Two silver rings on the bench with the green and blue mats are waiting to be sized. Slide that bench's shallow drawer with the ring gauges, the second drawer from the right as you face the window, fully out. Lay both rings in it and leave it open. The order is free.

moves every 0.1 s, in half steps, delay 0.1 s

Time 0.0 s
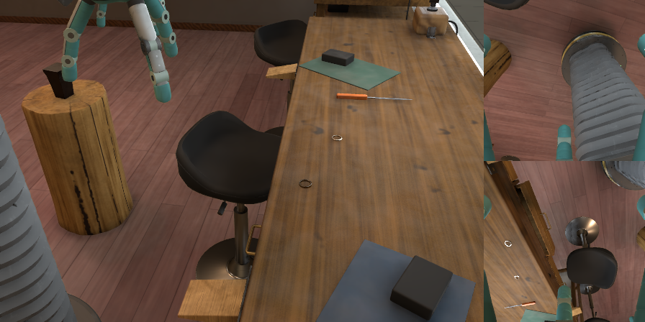C534 R464554383500600500446500584142t500418647i571541647m429541647e421498326 L445568487500600500554500416142t500582647i571459647m429459647e382519517

R496496501 L496498501
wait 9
R496498499
R498500499
R497504497504498499500
R499508496506496498500e498506494
R500512494510494499500e495506489
R500518494512492499500e493506487
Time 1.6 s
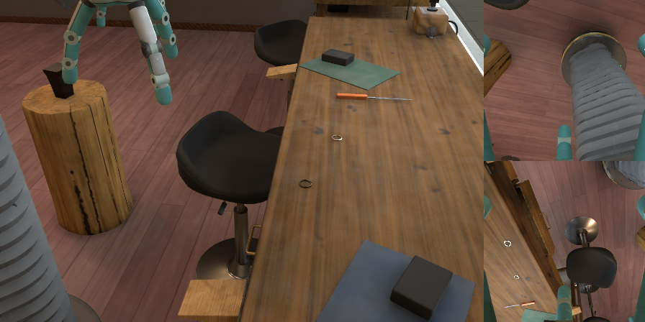C534 R464555382500600501445499584142t500418647i571541647m429541647e421499325 L445568487500600500554500416142t500582647i571459647m429459647e382519517

R502522493515490500500e493512481
R502528493518488499500e492518475
R504534493522488498500e489520472
R502538493526486497500e485524467
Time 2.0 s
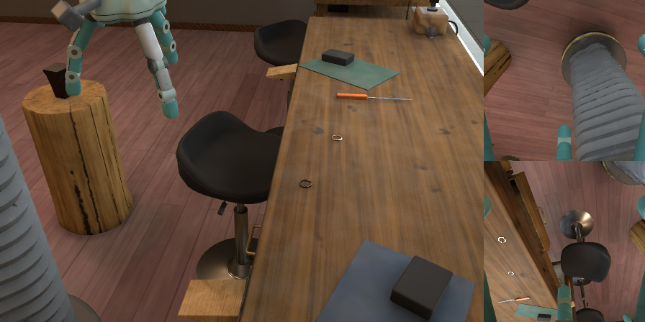C534 R465558381500600509441493581142t500418647i571541647m429541647e419501322 L445568487500600500554500416142t500582647i571459647m429459647e382519517

R501542496530486496500e485528465
R500546500534486495500e484534461
R502548506538486494500e486540460
R503550512541488491500e487544460
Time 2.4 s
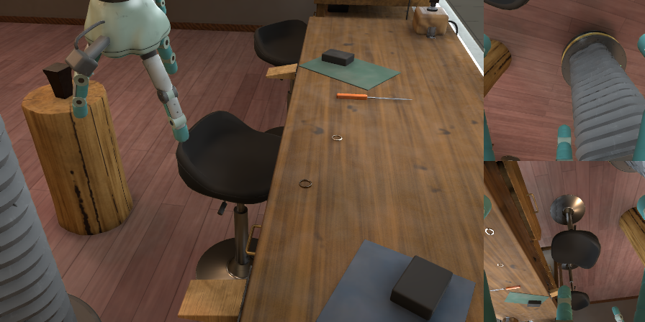C534 R466565381500597524435482574142t500418647i571541647m429541647e416505316 L445568487500600500554500416142t500582647i571459647m429459647e382519517

R504550515545490490500e487550460
R504550522546492488500e487554460
R505550526548494485500e490560461
R506550531550498485500e492564463
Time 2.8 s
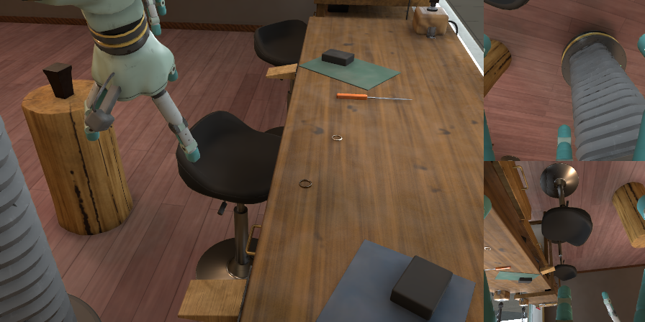C534 R467573383502589546430469564142t500418647i571541647m429541647e413512309 L445568487500600500554500416142t500582647i571459647m429459647e382520517

R507548535549502483500e495568466
R510548539549506481500e498570469
R511546541547510482500e501574473
R514546540544514480500e504576476
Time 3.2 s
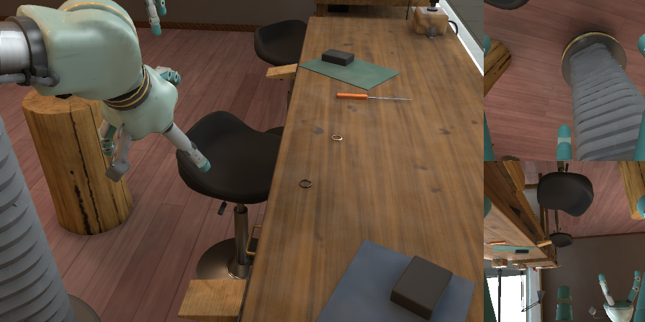C534 R469581389509573568426459554142t500418647i571541647m429541647e411522304 L445568487500600500554500416142t500582647i571459647m429459647e382520517

R514546540541516481500e510576483
R516548537537520482500
R515552535531524484500
R515556533525526485500
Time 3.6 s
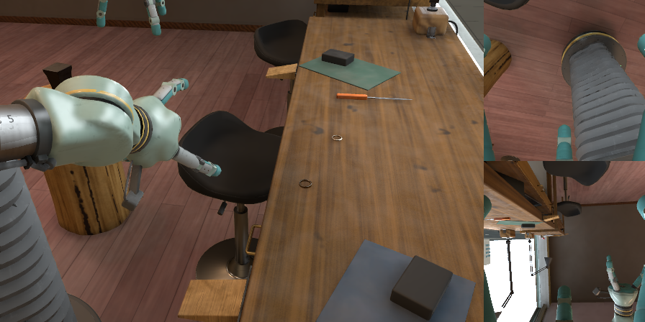C534 R472588396522554581426455550142t500418647i571541647m429541647e412533300 L445568487500600500554500416142t500582647i571459647m429459647e382519517

R512560530519528485500
R508562525511528487500
R506566521505528488500
R500570516498526492500e530552513
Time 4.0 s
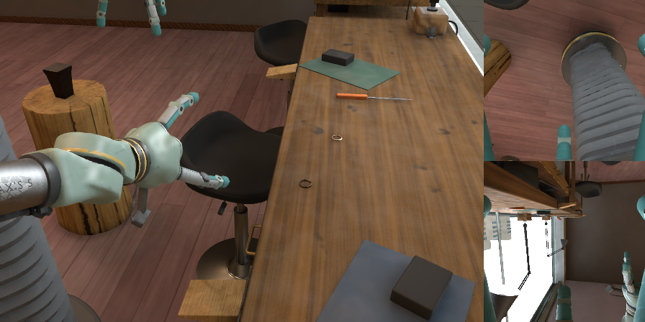C534 R475597401537541583430454554142t500418647i571541647m429541647e414544300 L445568487500600500554500416142t500582647i571459647m429459647e382520517

R495574514492526494500e531548517
R492576508486524495500e532544519
R486576504482520496500e531538523
R484572500478518495500
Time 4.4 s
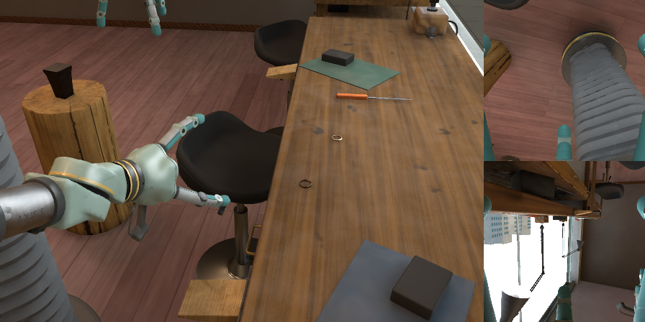C534 R475609403550541576436458565142t500418647i571541647m429541647e418551302 L445568487500600500554500416142t500582647i571459647m429459647e382520517

R481568497474514496500
R478564493472512497500
R475560490470510497500e525526518
R474554488470508497500e523522519
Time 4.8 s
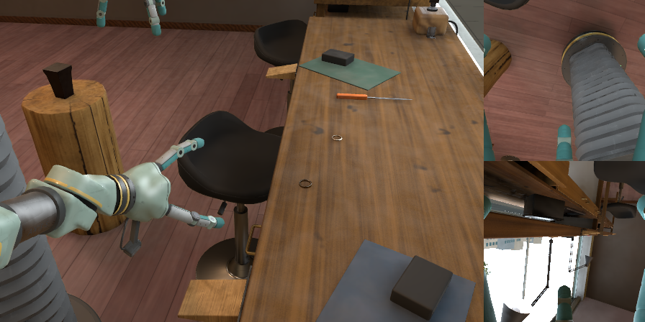C534 R473620403557549566441468575142t500418647i571541647m429541647e423556305 L445568487500600500554500416142t500582647i571459647m429459647e382520517

R476546488473506499500e523516519
R478540487475504498500e523512517
R480534487477502498500e523504517
R482526486479500497500e523500517
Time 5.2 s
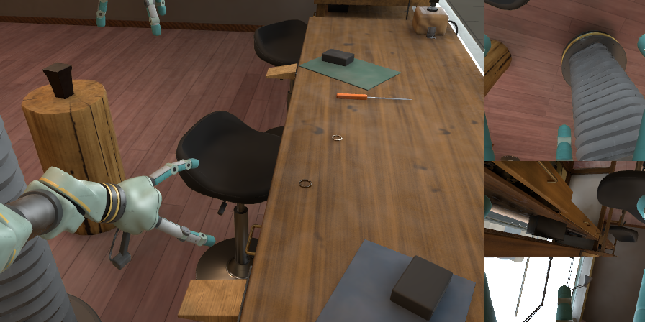C534 R470629401560558556444480581142t500418647i571541647m429541647e426559308 L445568487500600500554500416142t500582647i571459647m429459647e382519517

R484520488483500498500
R487514491485500500500
R490510492
hold
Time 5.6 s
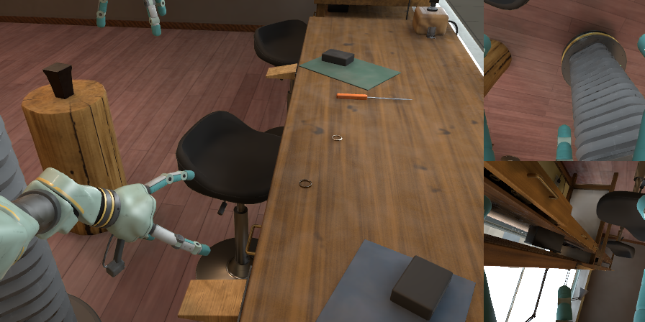C534 R468633398561562550444489582142t500418647i571541647m429541647e428559310 L445568487500600500554500416142t500582647i571459647m429459647e382520517

hold
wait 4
R496496501
R494494502
hold
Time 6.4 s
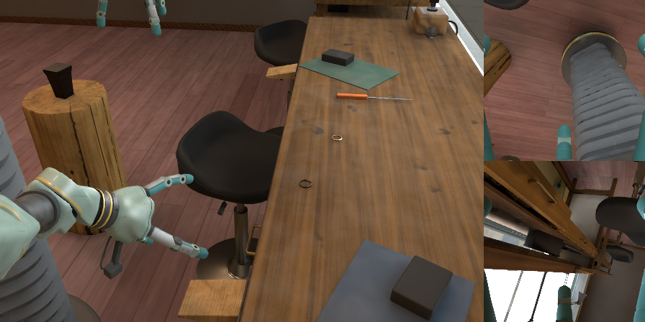C534 R467634398560564548444491582142t500418647i571541647m429541647e429559310 L445568487500600500554500416142t500582647i571459647m429459647e382519517

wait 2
Rt500501500i499500500m501500500
R499498504498502499500t500509500i492496500m508496500
R500498508496504499500t500512500i490494500m510494500
R504500514494506500500t500511500i491494500m509494500
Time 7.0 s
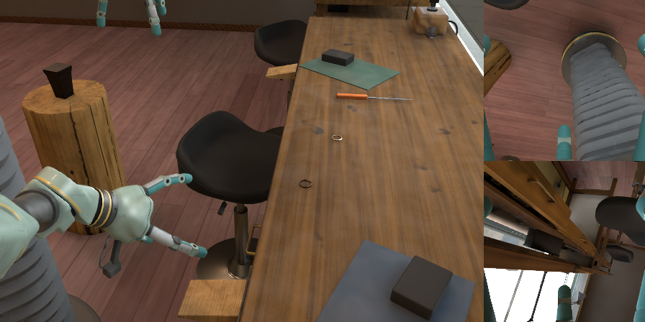C534 R467634398561564548444491583142t500421647i568540647m432540647e429559310 L445568487500600500554500416142t500582647i571459647m429459647e382520517

R505502517493508498500t500508499i491495499m509495499
R506504521491510498500t500506500i491495500m509495500
R507504525489512499500t500505500i491495500m509495500
R510506530487514497500t500506500i490494500m510494500
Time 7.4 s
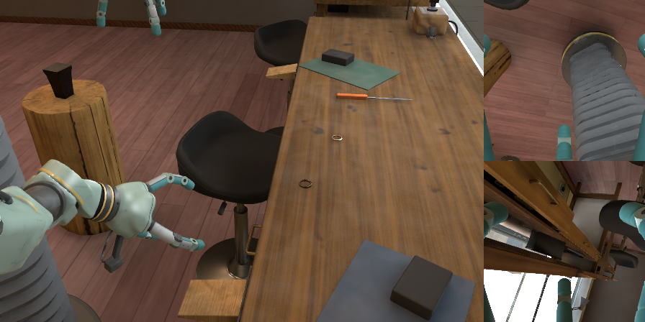C534 R468634400563565543448494585114t500434647i556532647m444532647e433561314 L445568487500600500554500416142t500582647i571459647m429459647e382520517

R512506532485516498500t500507500i490494500m510494500
R515510533485518498500t500508500i490494500m510494500
R515510533485518498500t500508500i490494498m510494498
R517510533485518498500t500508500i490494495m510494495
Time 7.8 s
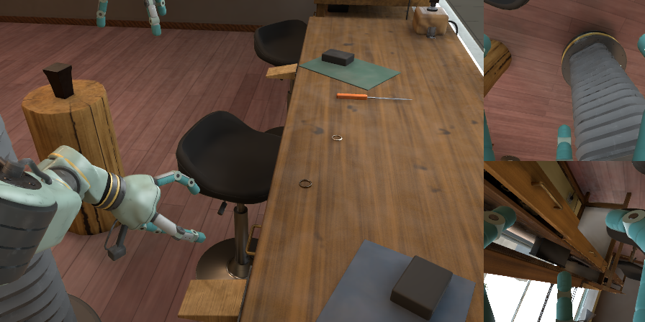C534 R470636404566567533455501589091t500442647i544526647m456526647e441563324 L445568487500600500554500416142t500582647i571459647m429459647e382519517

R517512533484518496500t500508500i490494491m510494491
R519512532484518496500t500508500i489494488m511494488
R518514530484518496500t500511494i496498494m504498494
R520516530485518498500t500512491i497498494m503498494
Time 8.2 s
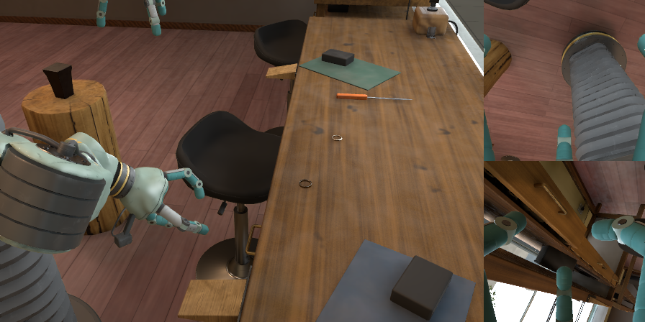C534 R474638409570568521463509593064t500452647i531518638m469518638e448567336 L445568487500600500554500416142t500582647i571459647m429459647e382519517

R522516527485516498500t500512489i498499498m502499498e529514581
R525518526485516498500t500511493i497498498m503498498
R527520524484518496500t500512498i488493494m512493494
R530522521484518496500t500499500i500500499m500500499
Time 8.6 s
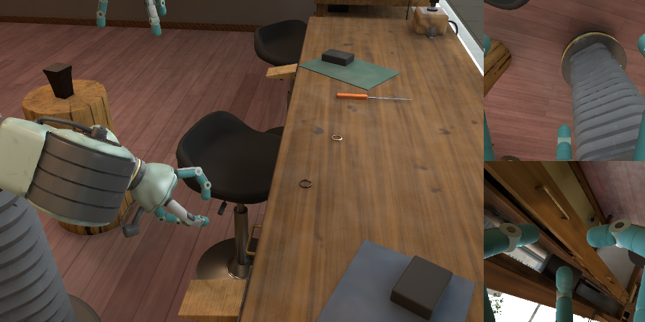C534 R478641413572569509472517595048t500467636i527516633m473516633e453570348 L445568487500600500554500416142t500582647i571459647m429459647e382519517

R532526519485518498500t500498497
R535528516483518498500
R537530513485518498500t500500497
R538532511485516498500
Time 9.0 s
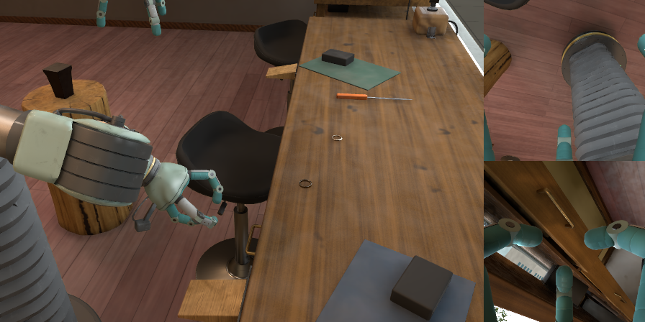C534 R483646416573568496482525595045t500469633i526515632m474515632e456572358 L445568487500600500554500416142t500582647i571459647m429459647e382519517

R539532506487516497500
R538532503487514497500
R535530499489512497500
R532526498491510498500
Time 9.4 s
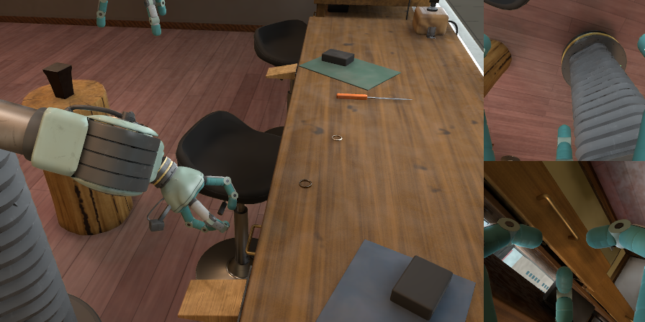C534 R490651417573566484491533594046t500469632i527516632m473516632e456576367 L445568487500600500554500416142t500582647i571459647m429459647e382519517

R526522497493508498500
R522518496494506500500
R517514495496504499500
R514510496496504499500
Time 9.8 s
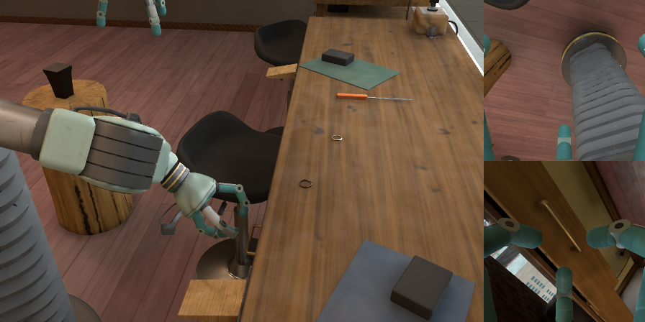C534 R495656416573565478496537593046t500469632i527516632m473516632e456578371 L445568487500600500554500416142t500582647i571459647m429459647e382519517

R509506496
R504502499
hold
R498498501
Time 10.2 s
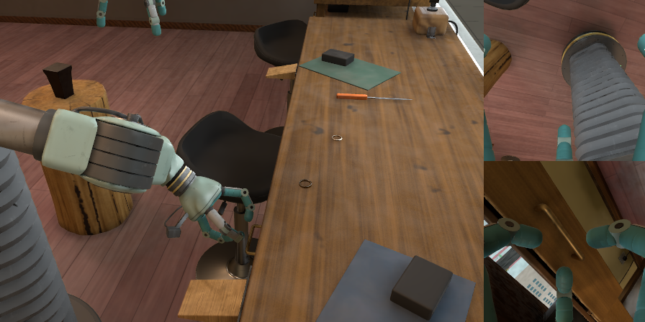C534 R497658415573564475497539592046t500469632i527516632m473516632e456579372 L445568487500600500554500416142t500582647i571459647m429459647e382519517

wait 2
R506502498t500504500i496498500m504498500
R514510496
R523518494
R529522490e499504511
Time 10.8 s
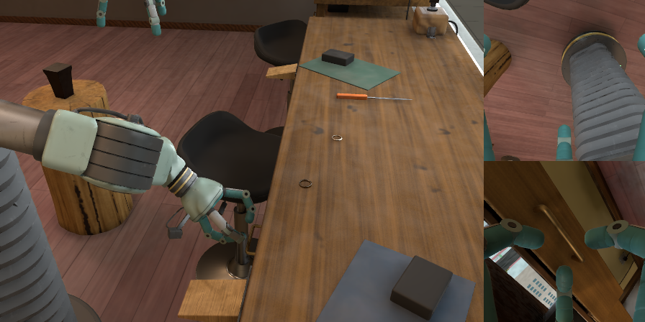C534 R498658415573564475497539592041t500472632i525514632m475514632e456580372 L445568487500600500554500416142t500582647i571459647m429459647e382519517

R527520491t500505498i494496497m506496497
R523514492t500503501i498499501m502499501
Rt500505498i493496497m507496497
R505502497t500500501i501501502m499501502
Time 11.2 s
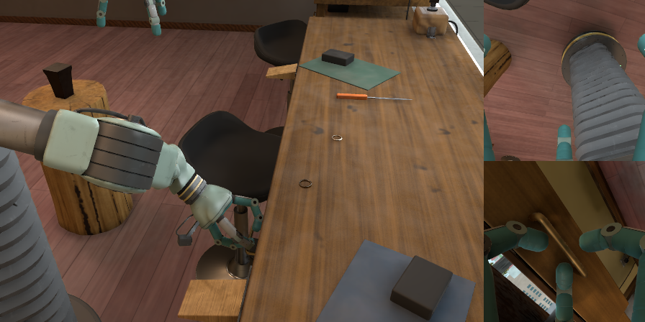C534 R502662414573564475497539592031t500476631i520512631m480512631e456580373 L445568487500600500554500416142t500582647i571459647m429459647e382519517

Rt500504498i494496497m506496497
Rt500498501i503502502m497502502
Rt500498501m496502502
Rt500497502i504502502m496502502
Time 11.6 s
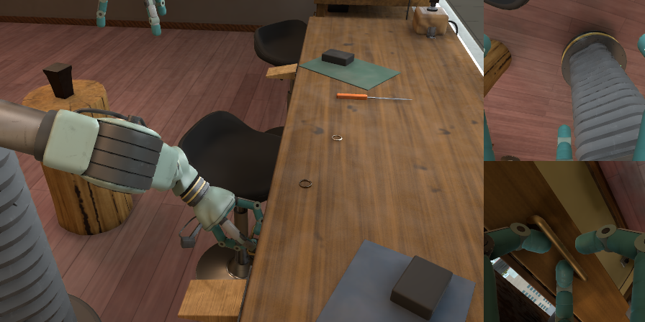C534 R503663413573564475497539592025t500478631i517510630m483510630e456581373 L445568487500600500554500416142t500582647i571459647m429459647e382519517

R498498501t500505501i497498501m503498501
R500502500m504498500
R500504500t500506500m504497500
Rt500505500i496497500m504497500
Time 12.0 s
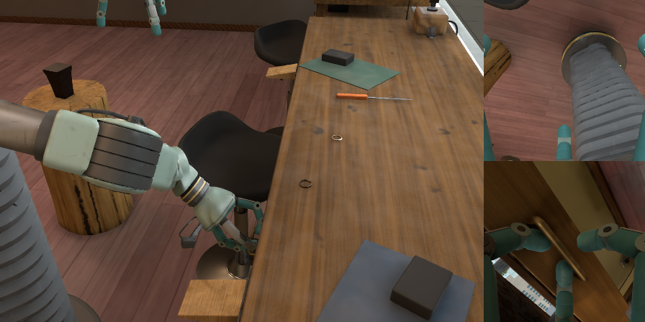C534 R504663413573564475497539592026t500479633i518510633m482511632e456581373 L445568487500600500554500416142t500582647i571459647m429459647e382519517

Ri496497500
R496502501t500505499i495498500m503497501
R486500502t500505499i495498500m504497501
R470500506501502502500t500506499i495498500m504497500
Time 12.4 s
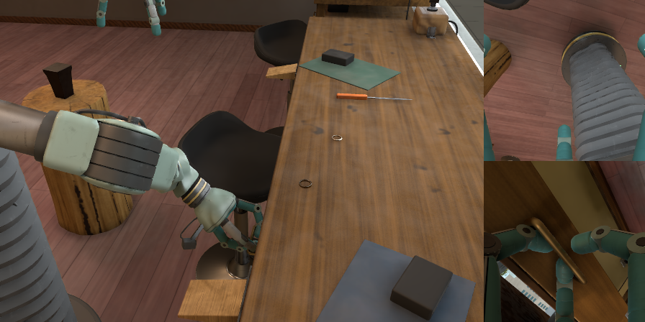C534 R504664413573564475497539592017t500482634i514508633m486508632e456581373 L445568487500600500554500416142t500582647i571459647m429459647e382519517

R445498510501504502500t500506499i495497500m504497500
R420496517501504504500t500506499i495497500m505497500
R398496522501506504500t500507499i495497500m504497500
R385496526503506503500t500507498i495497499m505497499
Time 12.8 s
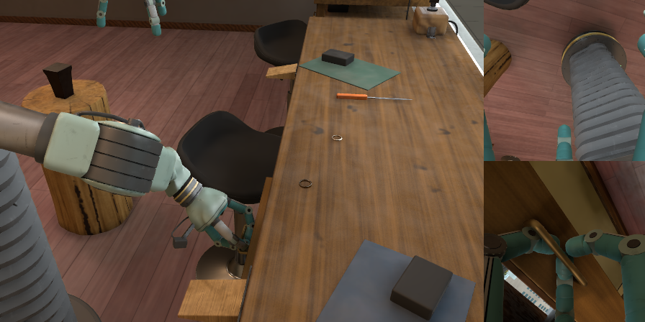C534 R498664414572565475498539592006t500487634i508505633m491506633e455582374 L445568487500600500554500416142t500582647i571459647m429459647e382519517

R381498527503506503500t500507498m504497499e491526536
R378498525501506504500t500506495i494496495m506496495
R378498525501508504500t500514489i484491485m515490486
R377498526501508504500t500520482i476487474m523486475
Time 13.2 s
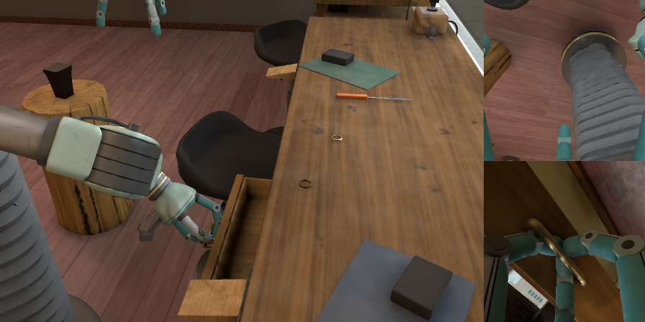C534 R480664418570567474499537593000t500491635i507503634m494504634e454586377 L445568487500600500554500416142t500582647i571459647m429459647e382519517

R377498526501508504500t500521481i474487472m524485473
R378498525502508506500m523486474
R386498523i474487473
R402498519502508506500
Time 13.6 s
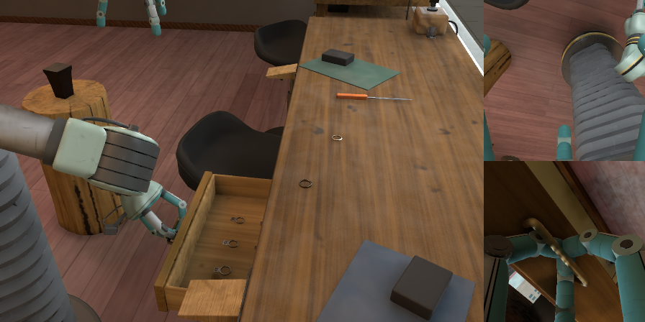C534 R461664423568568473501536593000t500493633i506501632m497504632e452591385 L445568487500600500554500416142t500582647i571459647m429459647e382519517

R424498516499508504500
R445498510
R461498508
R469500506
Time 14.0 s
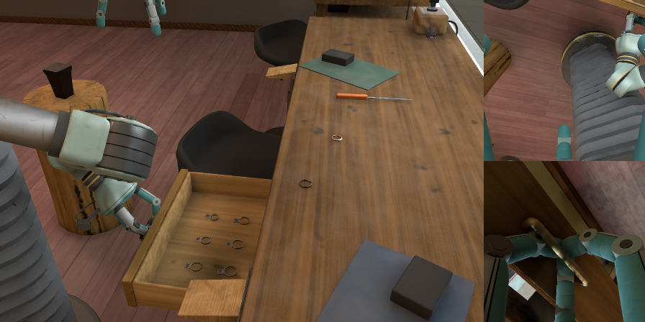C534 R448664426566569472501536593000t500493633i506501633m497503632e450592395 L445568487500600500554500416142t500582647i571459647m429459647e382519517

R470498506501508502500
R472498505
R472498505
R472498505499506504500
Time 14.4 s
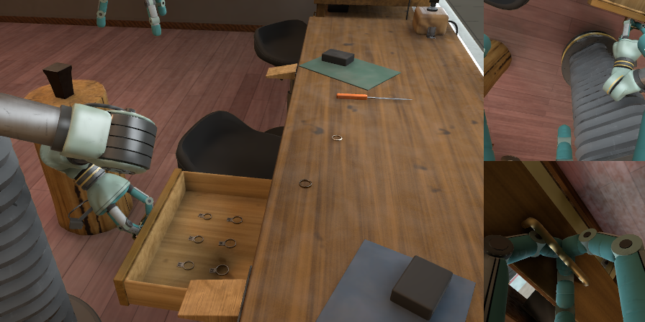C534 R445664426566569472502536593000t500492633i506501633m497503632e449591399 L445568487500600500554500416142t500582647i571459647m429459647e382519517

hold
R474498503i474488472m523486473
Rt500521481 L492496500
L492496500
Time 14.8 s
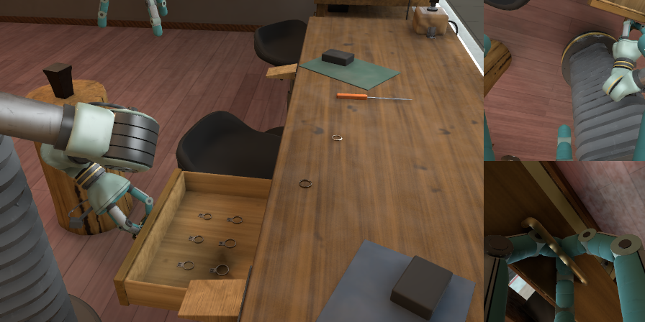C534 R445664426566570471502536593000t500492634i506501633m497503633e449591400 L446568487500600500554500416142t500582647i571459647m429459647e382519517

Rm522486473
R472498505t500513487i482493481m514491482
R472496505t500497495i500503494m497501494
R470496506t500485499i514511499m483509499
R469492506t500483499i515512500m481511500
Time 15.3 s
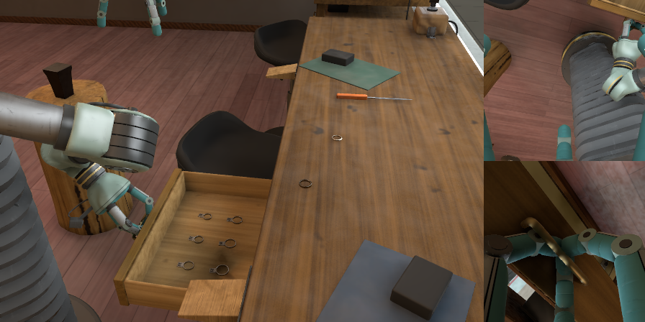C534 R444664426565570471502536593000t500490634i507501632m496503632e449591400 L446568487500600500554500416142t500582647i571459647m429459647e381519518

R467486509t500486498m481512501
R468480511t500494496m484510500
R460470513502506501500t500496497i498499500m497501500
R460458513t500507496i490494494m510494495
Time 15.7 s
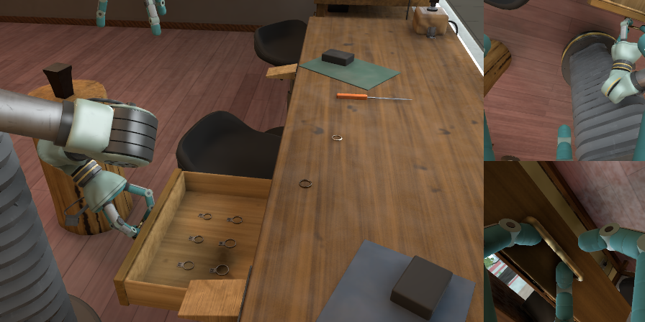C534 R442663427565570471502536593040t500467636i521512632m477513632e449589403 L445568487500600500554500416142t500582647i571459647m429459647e381519517

R461432510506510507500t500519491i482489487m522487487
R487406507508510508500t500522490i478487481m525486481e528416511 L496498501
R512386497512514515500t500501501i510506505m493504505e540408465
R534376487513514519500e550406421
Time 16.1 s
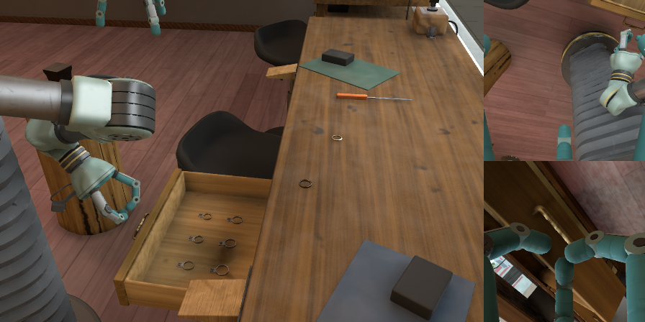C534 R436654429562573471504534594007t500482628i507503622m492504623e450581410 L445568487500600500554500416142t500582647i571459647m429459647e382519517

R558376479516516521500i515511510e550412382
R577382472516516521500e543426355
R591390468515516519500m497502501e531446341 L498496499
R599396466515514519500e517458343
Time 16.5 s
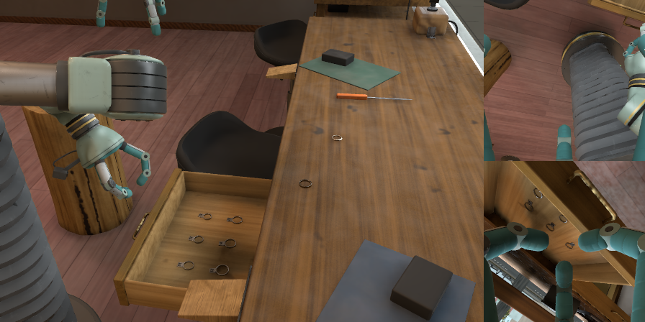C534 R443636427551581472509527596032t500475633i521512632m480512632e458566395 L445568487500600500554500416142t500582647i571459647m429459647e382519517

R601398466515514519500e505466354
R602400465515514519500
R604404463515516519500
R610410461517516518500 L496498501
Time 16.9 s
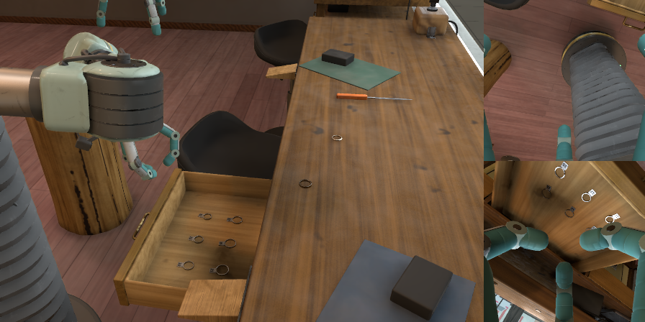C534 R459621421540588476514520597034t500475633i522512632m478512633e460559371 L445568487500600500554500416142t500582647i571459647m429459647e382519517

R616418460518516520500
R621430458518516522500
R627444457518516522500
R629460454518516522500
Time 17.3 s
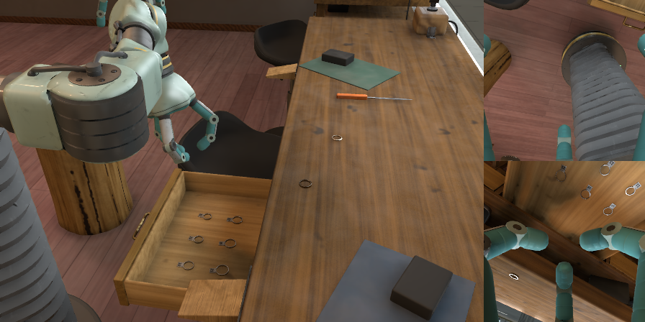C534 R477608415528594481521513597034t500475633i522512632m478512633e457555356 L445568487500600500554500416142t500582647i571459647m429459647e382519517

R632474453518516520500e499520498
R634488453518516520500
R635504455515516519500
R631514456515516519500
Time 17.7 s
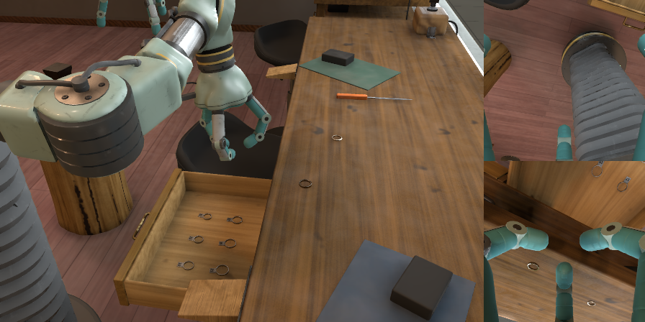C534 R497603408514598489529507596034t500475633i522512632m478512633e456557353 L445568487500600500554500416142t500582647i571459647m429459647e382520517

R617522459515514517500
R601524466512512513500
R575520472509508510500
R551516483
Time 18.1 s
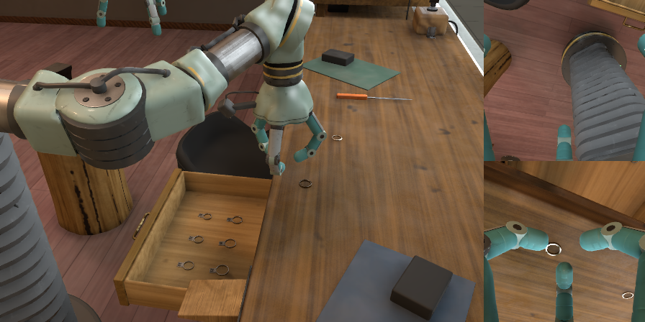C534 R517606401503600497536502593034t500475633i522512632m478512633e459559362 L445568487500600500554500416142t500582647i571459647m429459647e382520517

R527508491502502501500
hold
hold
R496496499
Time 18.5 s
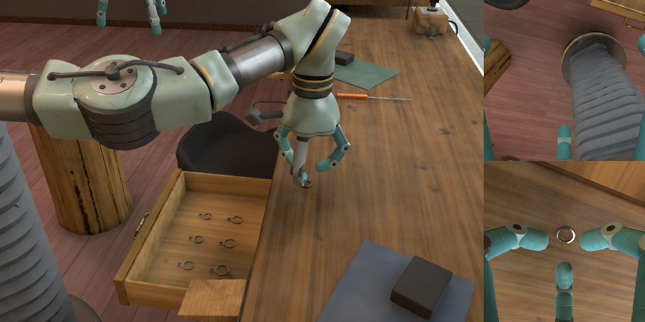C534 R524609399500600500538500592034t500475633i522512632m478512633e460559370 L445568487500600500554500416142t500582647i571459647m429459647e382520517

R494496500
hold
hold
R495510503t500503499i499499499m502499499
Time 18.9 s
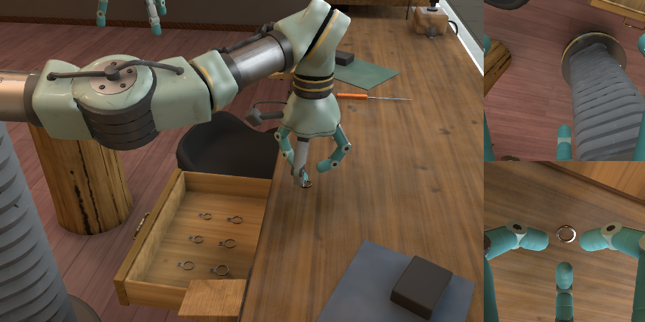C534 R524609399500600500538500592034t500475633i522512632m478512633e460559370 L445568487500600500554500416142t500582647i571459647m429459647e382520517

R497524505t500505498i495497498m505497497
R497532505t500502499i498499499m502499499
R497532505t500504499i495497498m505497498
R494526502500500500500t500499502i501501502m499501502
